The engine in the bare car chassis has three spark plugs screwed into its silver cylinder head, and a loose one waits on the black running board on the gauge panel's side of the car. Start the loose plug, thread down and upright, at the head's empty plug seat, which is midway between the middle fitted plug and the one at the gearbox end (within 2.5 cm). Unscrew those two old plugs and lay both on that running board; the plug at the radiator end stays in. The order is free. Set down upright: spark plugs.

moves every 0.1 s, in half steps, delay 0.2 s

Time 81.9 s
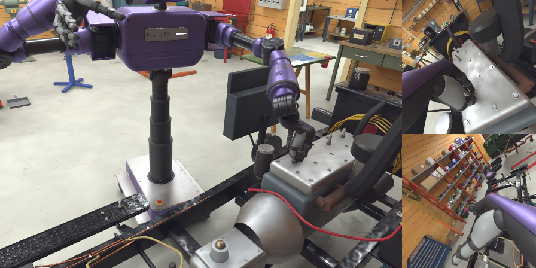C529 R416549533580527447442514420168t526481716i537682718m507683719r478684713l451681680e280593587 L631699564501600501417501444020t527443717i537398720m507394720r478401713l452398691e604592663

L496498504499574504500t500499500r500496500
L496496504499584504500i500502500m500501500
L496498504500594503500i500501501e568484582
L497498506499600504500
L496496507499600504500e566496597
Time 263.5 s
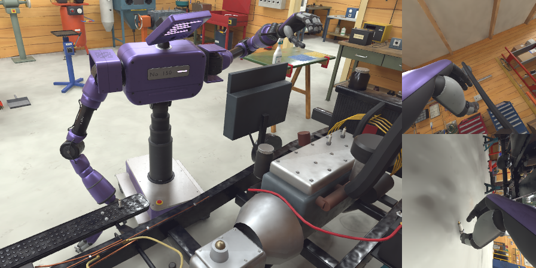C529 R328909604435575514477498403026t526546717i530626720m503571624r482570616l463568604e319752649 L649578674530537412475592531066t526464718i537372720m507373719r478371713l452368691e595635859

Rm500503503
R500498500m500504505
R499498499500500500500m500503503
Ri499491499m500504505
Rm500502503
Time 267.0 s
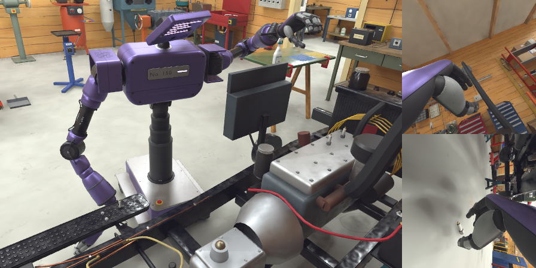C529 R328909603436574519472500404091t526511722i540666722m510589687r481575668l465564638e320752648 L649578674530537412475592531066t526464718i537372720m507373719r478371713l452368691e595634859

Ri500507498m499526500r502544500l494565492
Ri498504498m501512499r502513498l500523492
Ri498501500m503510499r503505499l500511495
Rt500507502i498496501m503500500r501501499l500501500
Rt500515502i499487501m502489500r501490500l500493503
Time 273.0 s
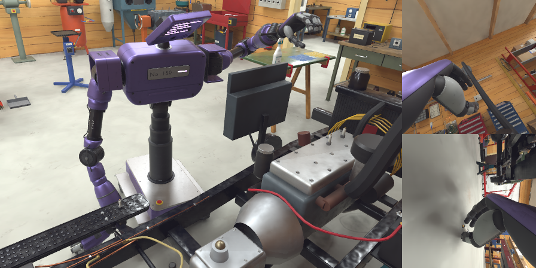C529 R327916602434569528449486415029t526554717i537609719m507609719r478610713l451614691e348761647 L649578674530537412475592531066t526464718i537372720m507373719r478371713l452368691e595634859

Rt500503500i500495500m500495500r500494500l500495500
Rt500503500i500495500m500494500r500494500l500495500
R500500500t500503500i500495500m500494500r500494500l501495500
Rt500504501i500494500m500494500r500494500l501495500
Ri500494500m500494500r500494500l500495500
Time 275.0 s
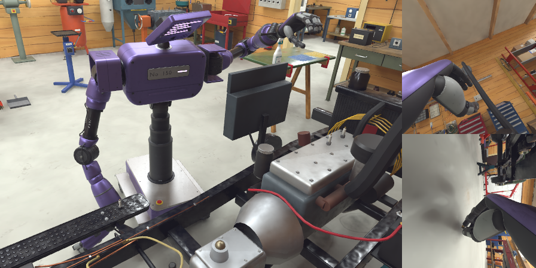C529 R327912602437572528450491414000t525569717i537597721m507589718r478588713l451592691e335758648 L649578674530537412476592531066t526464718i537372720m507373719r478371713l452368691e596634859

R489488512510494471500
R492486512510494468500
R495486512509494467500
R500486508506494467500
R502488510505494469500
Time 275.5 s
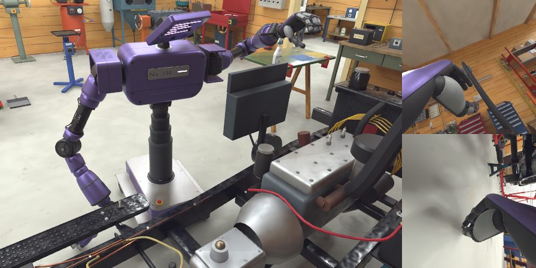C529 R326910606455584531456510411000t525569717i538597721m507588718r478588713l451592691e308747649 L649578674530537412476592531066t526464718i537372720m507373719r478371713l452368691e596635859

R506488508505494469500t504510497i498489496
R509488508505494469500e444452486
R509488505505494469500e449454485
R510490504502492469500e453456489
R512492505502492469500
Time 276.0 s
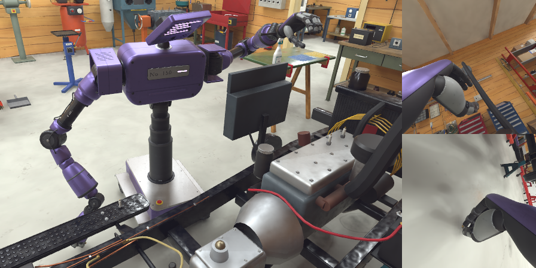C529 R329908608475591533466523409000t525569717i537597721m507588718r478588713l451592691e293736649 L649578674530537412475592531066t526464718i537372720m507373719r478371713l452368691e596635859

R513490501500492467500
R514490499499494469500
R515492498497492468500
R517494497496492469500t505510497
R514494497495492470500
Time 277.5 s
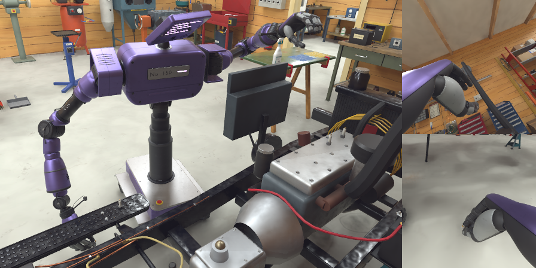C529 R345905605546584527519520404000t526568717i537597721m507588718r478588713l451592691e287732668 L649578674530538412475592531066t526464718i537372720m507373719r478371713l452368691e595634859

R501504499495498487500
R500502497496498493500
Rt506510497
R500500500
Rt505509498
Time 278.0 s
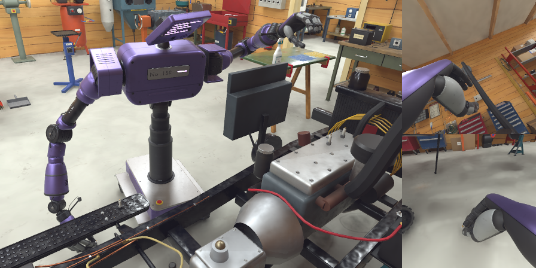C529 R346906604554580525524513404000t526568717i537597721m507588718r478588713l451592691e294738668 L649578674530537412475592531066t526464718i537372720m507373719r478371713l452368691e595634859

Rt503505499i500492497m500501501
R500500500501500499500t502504499
R499504499503500494500t502505498i500493497
R497508497503500491500i499494498
R497510500504500490500t503508498i499494498
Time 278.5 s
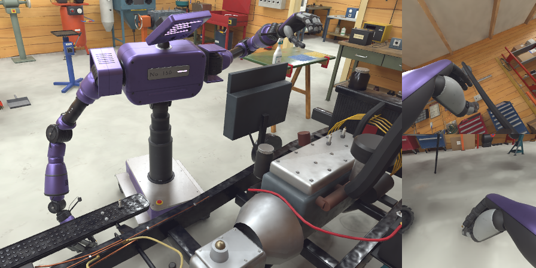C529 R346906604555579525524514404000t526566718i537596720m507589719r478588713l451592691e295739667 L649578674530537412475592531066t526464718i537372720m507373719r478371713l452368691e596634859

R499510499504500490500t503509498i499493498m500500499
R500508500t503510497i499492497
R500508500503500500500t503510497i499491497m500499499
Rt503511497i499490497
R500502500t503507498i500492497
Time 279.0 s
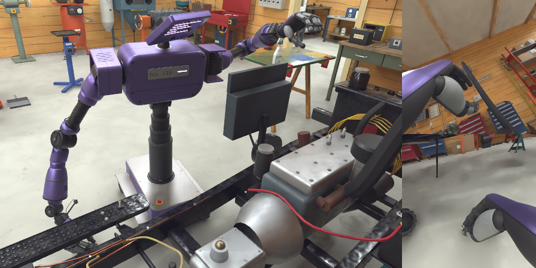C529 R346908604561574527525514404000t527568718i537596720m507589718r478588713l451592691e302744662 L649578674530537412475592531066t526464718i537372720m507373719r478371713l452368691e595634859

Rt503506499m500501501
Rt502505499i500493498
Ri499493498
R500500500
Rt502504499i499495498
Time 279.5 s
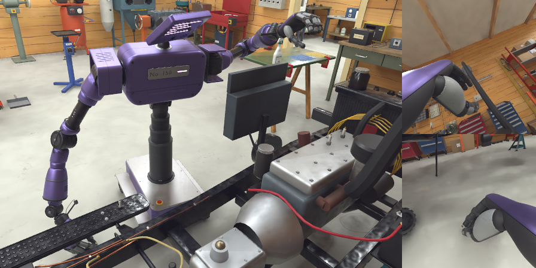C529 R346909604561575527525515404000t527567718i537596721m507589719r478588713l451592691e302744661 L649578674530537412475592531066t526464718i537372720m507373719r478371713l452368691e596634859

Rt501502500i500498500
Rt500499500i500501500m500501500r500501500l500501500
Rt500498500i500502500m500502500r500503500l500503500
Rt500497500i500504500m500504500r500504500l500504500
Rt500496500i500505500m500505500r500505500l500505500
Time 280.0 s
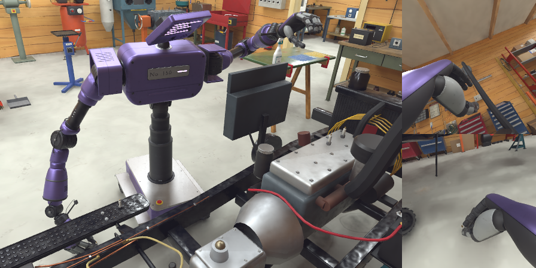C529 R346909604561575527525515404001t527566718i537597721m507590719r478589713l452592691e303744661 L649578674530537412475592531066t526464718i537372720m507373719r478371713l452368691e596634859

Rt500489499i500511499m500515500r500517500l500512500
Rt500483499i500518500m500515499r500526501l501516500
Rt500483500i500516499m500522501r500520500l500521500
Rt500490500m500515501r500513499l501513500
Rr500507499l500511500
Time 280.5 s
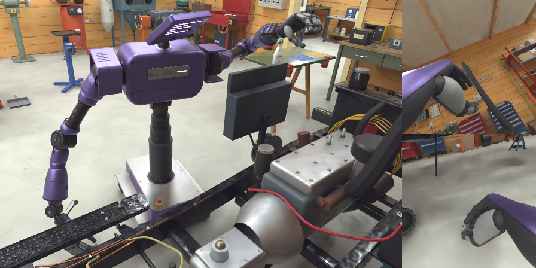C529 R346909604561575527525515404038t526549718i537616720m507609718r478613713l452612691e303744661 L649578674530537412475592531066t526464718i537372720m507373719r478371713l452368691e595634859

Rr500506500l500507500
hold
Rr500503501l499504500
Rl498503500
hold
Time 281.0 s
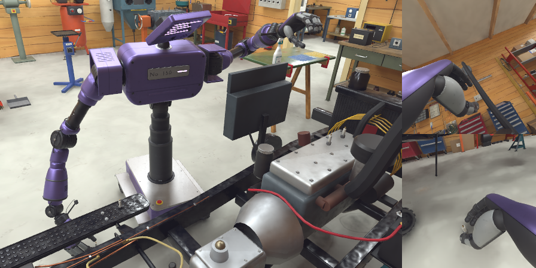C529 R346909604560575527524515404048t527545717i537619719m507619719r478620712l453624691e302744661 L649578674530537412475592531066t526464718i537372720m507373719r478371713l452368691e595634859

hold
R500498500
Rl498501500
R499496501r500501500
R500494503r500499500
R503496503497500503500r500498500l500499500
R506498503493500507500
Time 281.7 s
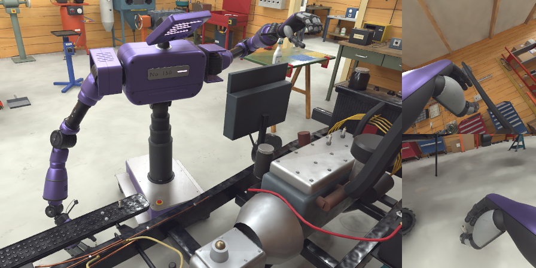C529 R346908604560575527525515404048t527545717i537619719m507619719r478622713l451625691e301744662 L649578674530537412475592531066t526464718i537372720m507373719r478371713l452368691e596634859

R506500505491500513500e483490536
R506498505491500516500l501499500e480486545
R509498505488500519500e482486552
R512498505482500522500e487490559
R513500509482500525500e498494567
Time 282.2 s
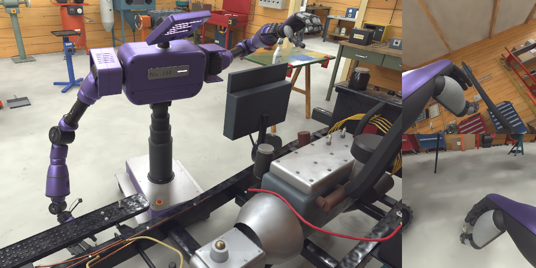C529 R347909605551583523523512404048t527545717i537619719m507619719r478620713l452624691e295739672 L649578674530537412475592531066t526464718i537372720m507373719r478371713l452368691e596634859

R515500511481500526500e514502573
R516500509480500525500e530510577
R516502509481500526500e544518582
R516506509482500525500e558526581
R514506508482500525500e572528578
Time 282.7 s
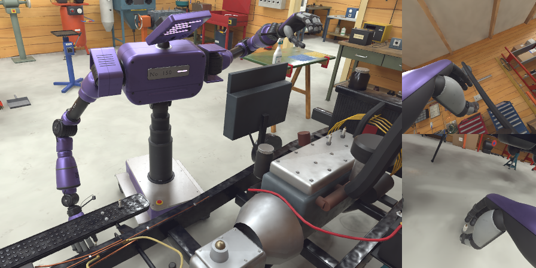C529 R349909605528596509522503403048t527545717i537619719m507619719r478620713l452623691e298739693 L649578674530538412475592531066t526464718i537372720m507373719r478371713l452368691e596634859

R512504508484500520500e576526571
R512504508486500517500
R509506508489500515500
R509504505491500513500
R504502504495502509500
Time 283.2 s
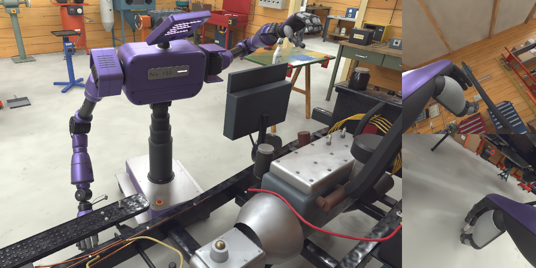C529 R350910606509600498523496403048t527545717i537619719m507619719r478620713l452623691e313744709 L649578674530538412475592531066t526464718i537372720m507373719r478371713l452368691e595634859

R503502503496502504500
hold
hold
hold
hold
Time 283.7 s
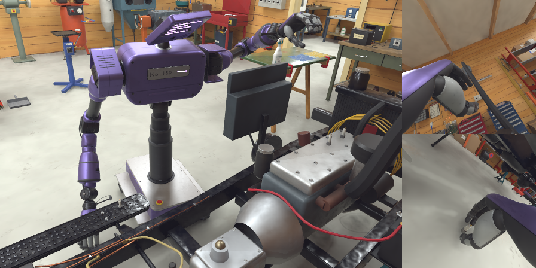C529 R351911606502600493523492403048t527545717i537619719m507619719r478620713l452623691e324747716 L649578674530537412475592531066t526464718i537372720m507373719r478371713l452368691e595634859

R503508500t500503500i500496500m500496500r500495500l500496500
R504514501t500504500i500495500m500495500l500495500
R504518501t500504500i500495500m500495500r500495500l500495500
R503518500t500504500i500495500m500495500r500495500l500495500
R503514500t500503500i500495500m500495500r500495500l500495500
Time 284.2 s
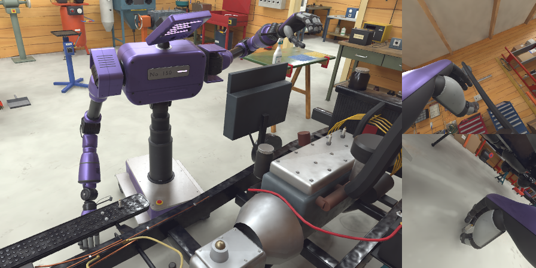C529 R351913607502600493523493403041t527548717i537615719m507615719r478616713l452619691e327748715 L649578674530537412475592531066t526464718i537372720m507373719r478371713l452368691e595634859

R500508500t499503500i500495500m500495500r500495500l500495500
Rt500504500i500495500m500495500r500495500l500495500
Ri500495500m500495500r500495500l500495500
Rt500504500i500495500m500495500r500495500l500495500
Rt500505500i500495500m500495500r500495500l500495500
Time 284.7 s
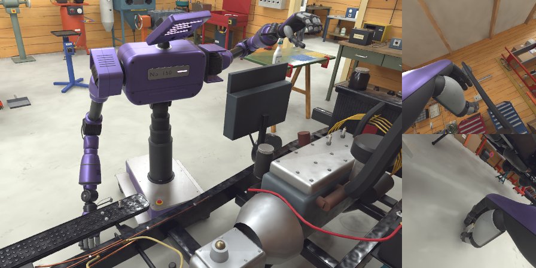C529 R351915607502600494522493403031t527551718i537608719m507608719r478609713l452612691e328749714 L649578674530537412475592531066t526464718i537372720m507373719r478371713l452368691e595634859

Ri500495500m500495500r500495500l500495500
Rt500506500i500495500m500495500r500494500l500495500
R500506497t500507500i500494500m500495500r500494500l500495500
Rt500508500i500494500m500495500r500494500l500495500
Rt500509499i500494500m500494500r500494500l500495500
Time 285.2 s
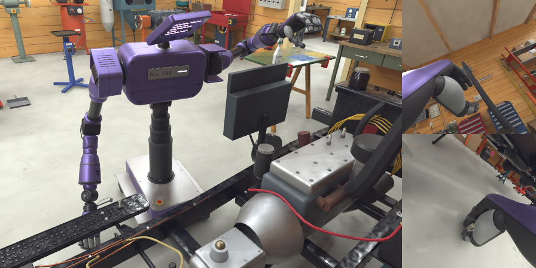C529 R351915607502600494522494403019t527554718i537599720m507599720r478599713l452604691e326748714 L649578674530537412475592531066t526464718i537372720m507373719r478371713l452368691e596634859

Rt500510499i500494500m500494500l500495500
Rt500510498i500497499m500499499r500496500l500494500
Rt501516495i499495497m500499497
R498502496t502523493i499492496m500497497
R500496494t502523493
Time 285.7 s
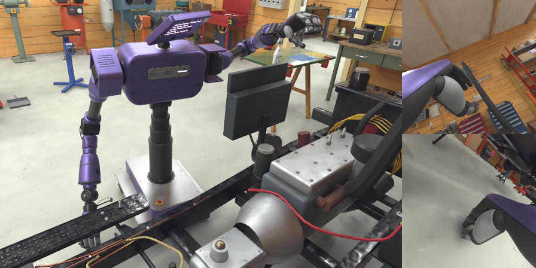C529 R351915607502600495522495403012t526556719i537594720m507595720r478592713l452595691e325748714 L649578674530537412475592531066t526464718i537372720m507373719r478371713l452368691e596634859

R503482497i499489496m500493498r500499500
R500466500t501519495
R500456500t501517495m501493497
R500454500t501519495i499488496
R500464503
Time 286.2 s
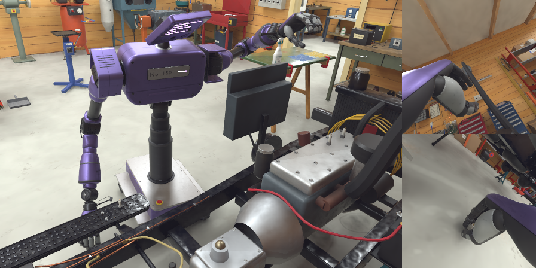C529 R351910606501600493522493403009t526560718i537595720m506596720r478590713l452594691e322745717 L649578674530537412475592531066t526464718i537372720m507373719r478371713l452368691e596634859

R500476503
Rm500493497
R501496501
hold
hold
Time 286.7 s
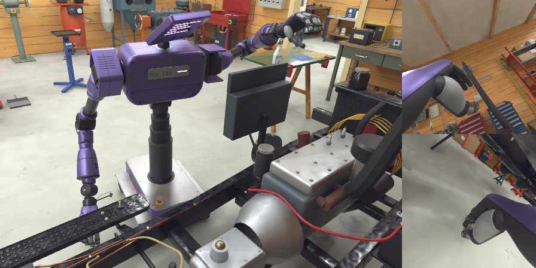C529 R352903607502600493522493403009t526560718i537595720m507596720r478590713l452594691e317742719 L649578674530537412475592531066t526464718i537372720m507373719r478371713l452368691e596634859

R494486495
R490472490500502500500
R484456485500506500500
R482446484499506499500
R478432480497506500500
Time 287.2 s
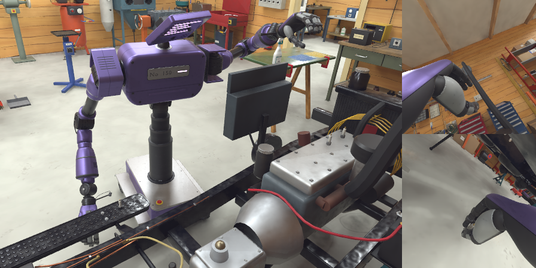C529 R350899605501600493521493402009t526560718i537595720m506596720r478590713l452594691e311738719 L649578674530537412475592531066t526464718i537372720m507373719r478371713l452368691e596634859

R475422477496508499500
R474418473497510497500
R472420474499510499500
R474420473499508499500e437458480
R474418475497508500500m501492496e440456480
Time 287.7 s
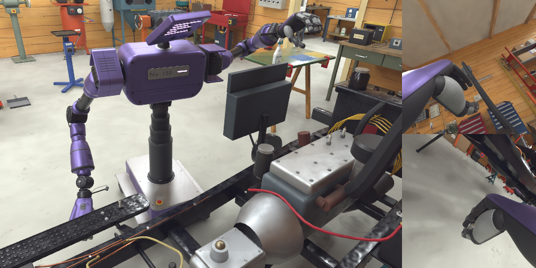C529 R343879599501600491512490401009t526560718i537595720m506596720r478590713l452594691e298728721 L649578674530537412475592531066t526464718i537372720m507373719r478371713l452368691e596635859

R474418475497508500500e444458481
R474418475497506500500
R475418474499506499500
R475416474496506499500
R475416474497506500500e455458478
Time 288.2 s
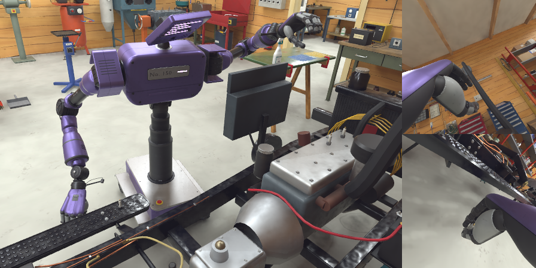C529 R337860593500599489505489401009t526560718i537594720m507596719r478590713l452594691e287718721 L649578674530537412475592531066t526464718i537372720m507373719r478371713l452368691e596635859

R475416477497504500500e452454475
R476416475497504500500e454454473
R478416480497504500500e457454473
R479414478497504500500e458454472
R478414480e458452472
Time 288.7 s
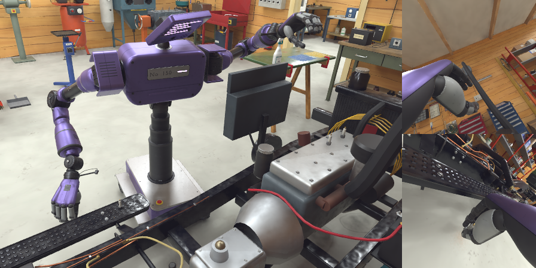C529 R330835586500599487499487401009t526560718i537594720m507596719r478590713l452594691e274701719 L649578674530537412475592531066t526464718i537372720m507373719r478371713l452368691e596635859

R479414481497500500500e458448469
R482414481e461448469
R482412481496500502500t502518494e463448469
R485412481e466450469
R492414479497498500500e482470484
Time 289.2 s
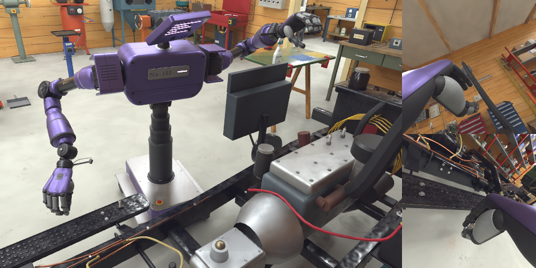C529 R325814581500599485497485401009t526560718i537594720m507596719r478590713l452594691e267688718 L649578674530537412475592531066t526464718i537372720m507373719r478371713l452368691e596635858

R506418476499496501500e499502499
R532436475500494503500e511540491
R560456471500490503500e515568473
R578480472501486501500e506572443
R584496474503486500500e494560415
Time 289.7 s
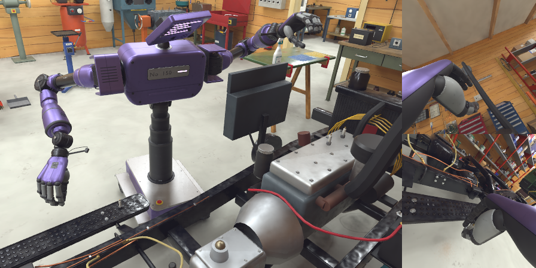C529 R328791574500599485500485401009t526560718i537594720m507596719r478590713l452594691e265685718 L649578674530537412475592531066t526464718i537372720m507373719r478371713l452368691e596634859

R585502476503486500500e488552401
R586506479504486498500e489548394
R586506479506486497500e492546389
R587506477504486496500e496542387
R583516479504486496500e503544391
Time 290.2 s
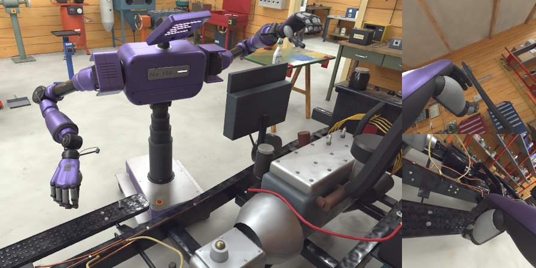C529 R351791568500599489513489401009t526560718i537594720m507596719r478590713l452594691e264698697 L649578674530537412475592531066t526464718i537372720m507373719r478371713l452368691e595635859

R574530482503488497500e513548403
R552546488503490497500e519544433
R530556495e521538465
R511552500
R501542501
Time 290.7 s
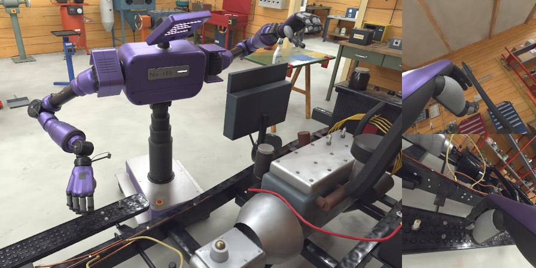C529 R369798563499600493522494403009t526560718i537594720m507596719r478590713l452594691e267708680 L649578674530537412475592531066t526464718i537372720m507373719r478371713l452368691e596635859

R499528501
R496518502
R497510500
R496508502t503518495i498488495m501492496
hold
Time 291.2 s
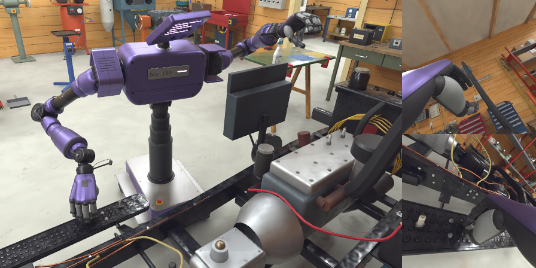C529 R371808563501600493523493403009t526560718i537594720m507596719r478590713l452594691e270712681 L649578674530537412475592531066t526464718i537372720m507373719r478371713l452368691e595634859

hold
R497506503
R499504501
hold
hold
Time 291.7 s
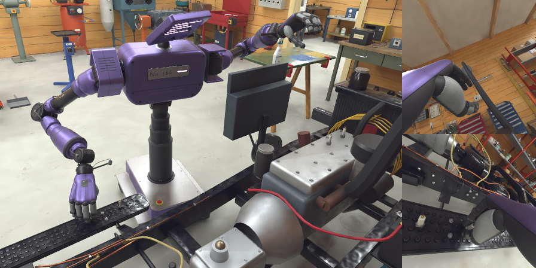C529 R371808563501600493523493403009t526560718i537594719m507596719r478590713l452594691e270712681 L649578674530537412475592531066t526464718i537372720m507373719r478371713l452368691e595634859

Rt499493500i499504501m500504500r501504500l500503500
R496504502m501504500
Rt500494499i499504500m501504500r501504500l500503500
Rt500492500i499504501m501504500r501504500l500503500
Rt500490500i500504500m500504499r501504500l500503500
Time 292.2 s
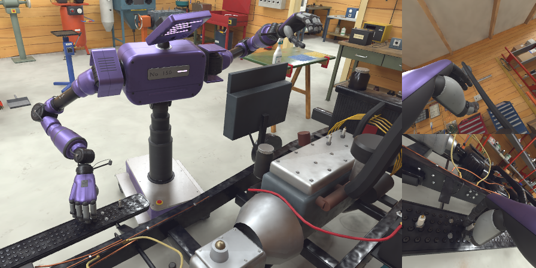C529 R371808563501600493523493403017t526556717i536598720m508600719r479594713l452596691e270712681 L649578674530537412475592531066t526464718i537372720m507373719r478371713l452368691e595634859

Rt500485502i500504501m500504500r500504500l500503500
Rt500486502i501504501m499504500r500504500l500503500
Rt500491501i501504500m499504499r499504500l500504500
Rt501496501i501504500m500504499r500504500
Rt501502501i500504500m500504499r500504500l500504500
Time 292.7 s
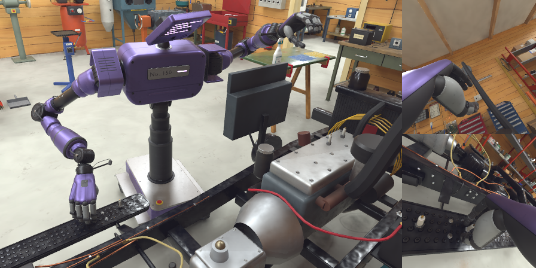C529 R371808563502600493523493403034t526544717i536604721m507606718r480600713l452601691e270712681 L649578674530537412475592531066t526464718i537372720m507373719r478371713l452368691e595634859

Rt501504502i500504500m500505500r500504500l500504500
Ri500504500m500505500r499504499l500504500
R499504501t501504499i501507498m500505501r499512500l500513500
R499498501t501495499i500514499m500511502r499519500l501515500
R499488501t501487498i500517499m500514501r499520500l501517501
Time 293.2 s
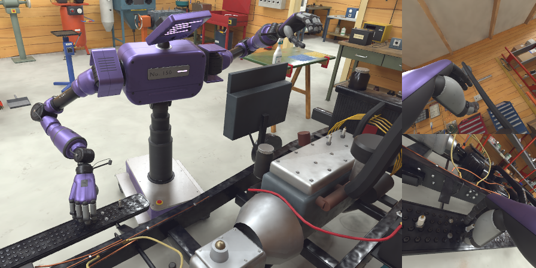C529 R371808563501600494523494403039t526547719i537611720m507613718r479608712l452610691e270712681 L649578674530537412475592531066t526464718i537372720m507373719r478371713l452368691e596634859

R499472501t500487499l499515500
R499462501t500494500r500506500
R497452500
R499446501l500502500e483480460
R499444501e483480457
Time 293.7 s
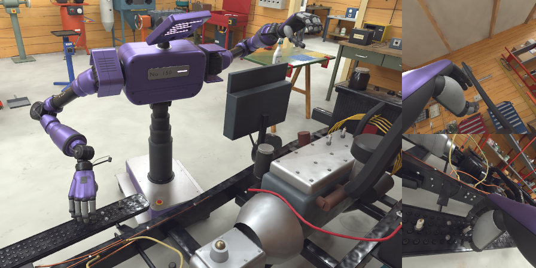C529 R371802563502600492522492403066t526535717i537627719m507627719r478628713l452631691e269710682 L649578674530537412475592531066t526464718i537372720m507373719r478371713l452368691e595634859

R500450503e487486461
R499462501e493494463
R499474501e496498463
R500488500e500506467
Re502508472
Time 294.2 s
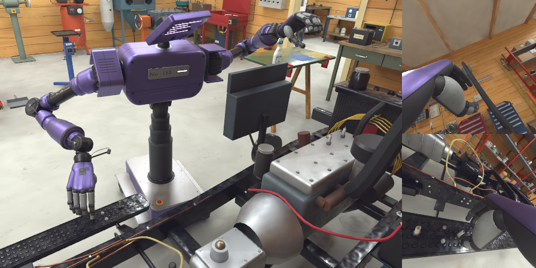C529 R371788563502600492522492403065t527536718i537628719m507627719r478628713l452632691e264703678 L649578674530537412475592531066t526464718i537372720m507373719r478371713l452368691e596634859

R499500501
hold
hold
hold
R499496501e508514483 L499494504
R500488500e517520497 L497486506e532490480
